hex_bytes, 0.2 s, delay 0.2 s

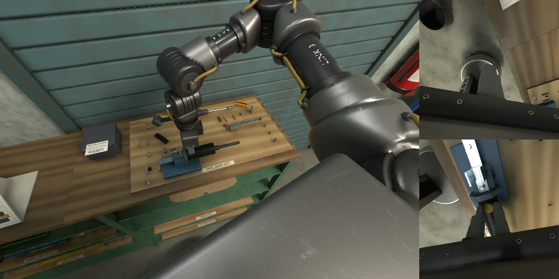R -66 485 343, 0 100 0, -22 0 97, 16. L -499 401 73, 0 100 0, 36 0 93, 0. Base. Head -30 52. Camera 592, 0 79 62, 100 0 0

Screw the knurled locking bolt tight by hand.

8008008007FE801847B76800800800800800800FEF800800800800800
